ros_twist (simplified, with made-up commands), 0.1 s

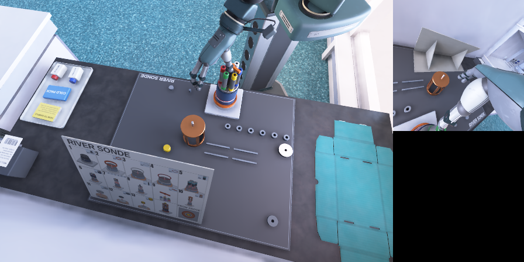R 288 -480 269, 11 4 -99, 25 -97 -1, 96, tips 15 -12 123, 24 106 124, 6 106 126. Base. Camera 621 -610 732, -35 7 -93, 25 97 -2

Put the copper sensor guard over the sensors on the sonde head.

twist: {linear: {x: 0.113, y: -0.135, z: -0.124}, angular: {x: -0.06, y: 0.15, z: 0.31}}
gripper: {position: 0.096}
thumb: {thumb_x: 0.000, thumb_y: 0.000, thumb_z: 0.000}
index: {index_x: 0.000, index_y: 0.000, index_z: 0.000}
middle: {middle_x: 0.000, middle_y: 0.000, middle_z: 0.000}
cmd_vel: {linear: {x: 0.000, y: 0.000}, angular: {z: 0.00}}
